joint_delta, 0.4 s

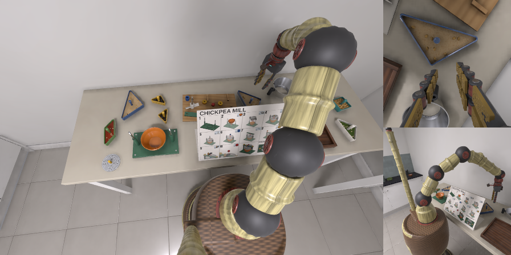R joints 22 35 17 73 2 55 34, 686 -252 136, 2 3 -100, 84 55 3, 37. Torso joints 257. Camera 43 185 869, 46 -2 -89, -5 -100 0

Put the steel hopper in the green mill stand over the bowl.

R550593469400480546465500
